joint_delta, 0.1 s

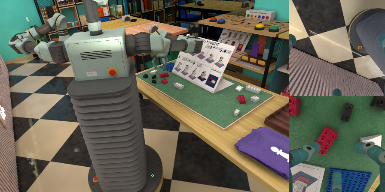R joints 59 61 -61 116 -144 119 173, 420 -329 78, 0 0 -100, 95 30 0, 64, tips 0 -40 147, 34 20 147, -34 20 147. L joints 91 64 -66 132 -125 138 -72, 343 294 252, 0 0 -100, 0 -100 0, 142, tips 0 82 147, 71 -41 147, -71 -41 147. Torso joints 317. Base. Camera -985 -262 702, 85 5 -52, 0 -100 -10

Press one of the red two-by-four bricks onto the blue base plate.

R501499500501500501501501t500500500i500500500m500500500 B500500500
